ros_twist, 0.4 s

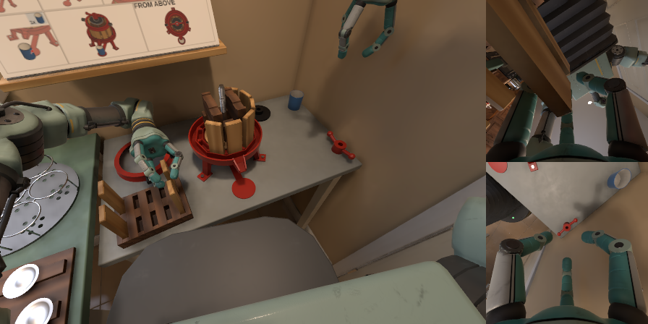R 545 -368 328, 0 1 -100, 47 -88 0, 53, tips 0 -34 146, 30 17 146, -30 17 147. L 382 118 150, -95 -30 -10, 30 -95 1, 21, tips 0 26 147, 13 -7 147, -13 -8 147. Base. Head -11 51. Camera 101 -16 523, 61 -12 -78, -19 -98 0

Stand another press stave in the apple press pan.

right_twist: {linear: {x: 0.000, y: 0.000, z: 0.000}, angular: {x: 0.00, y: 0.00, z: 0.00}}
right_gripper: {position: 0.053}
right_thumb: {thumb_x: 0.000, thumb_y: 0.000, thumb_z: 0.000}
right_index: {index_x: 0.000, index_y: 0.000, index_z: 0.000}
right_middle: {middle_x: 0.000, middle_y: 0.000, middle_z: 0.000}
left_twist: {linear: {x: 0.000, y: -0.002, z: -0.018}, angular: {x: 0.00, y: 0.00, z: 0.00}}
left_gripper: {position: 0.019}
left_thumb: {thumb_x: 0.000, thumb_y: 0.000, thumb_z: 0.000}
left_index: {index_x: 0.000, index_y: 0.000, index_z: 0.000}
left_middle: {middle_x: 0.000, middle_y: 0.000, middle_z: 0.000}
cmd_vel: {linear: {x: 0.000, y: 0.000}, angular: {z: 0.000}}
head: {pan: 0.00, tilt: 0.00}
